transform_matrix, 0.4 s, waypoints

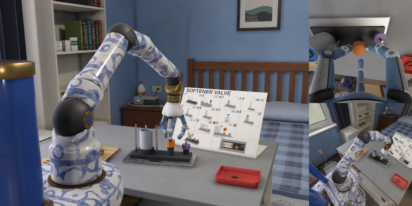R 598 -72 112, 0 5 -100, -36 -93 -5, 45, tips 0 -30 147, 26 15 147, -26 15 147. Base. Camera -643 -573 510, 89 42 -19, 42 -91 -2
matrix: 0.935 -0.355 0.001 0.598 -0.355 -0.934 0.050 -0.072 -0.017 -0.047 -0.999 0.112; gripper: 0.045; thumb: 0.000 -0.030 0.147; index: 0.026 0.015 0.147; middle: -0.026 0.015 0.147
base: 0.000 0.000 0.000

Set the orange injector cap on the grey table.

matrix: 0.281 -0.960 0.004 0.597 -0.960 -0.281 0.012 -0.065 -0.010 -0.007 -1.000 0.099; thumb: 0.000 -0.031 0.146
